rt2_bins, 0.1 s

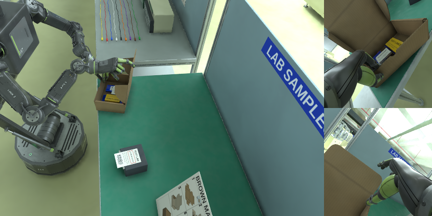R 629 -90 294, 73 16 -67, 65 15 74, 96, tips 15 -13 123, 24 106 124, 6 106 125, -10 40 66, -21 39 60. L 466 69 57, 20 -5 -98, -94 26 -20, 0, tips 17 -36 123, 23 -49 125, 6 -45 123, -10 -40 62, -21 -39 55. Base. Camera 795 -986 1117, 3 64 -77, 99 6 10

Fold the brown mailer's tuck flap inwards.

0 128 128 128 128 128 128 0 128 128 128 128 128 128 128 128 128 128 128 128 128 128 128 127 127 123 128 128 128 255 128 128 128 128 128 128 128 128 128 128 128 127 127 129 127 128 128 128
